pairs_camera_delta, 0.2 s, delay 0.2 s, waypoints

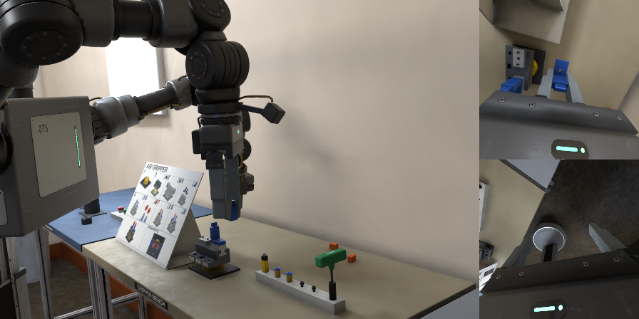R -19 64 774, 7 99 14, -15 15 -98, 110. L -21 161 1471, -5 95 32, 82 -14 56, 24. Base. Camera 500, -7 -99 -14

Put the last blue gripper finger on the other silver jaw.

R: position x=+0 y=+0 z=+0 rotation rx=+0.0 ry=+0.0 rz=+0.0 | L: position x=-66 y=+26 z=-57 rotation rx=-0.3 ry=-0.5 rz=+0.6 grip=-23 | base forward=+0 left=+0 turn_left=+0.0
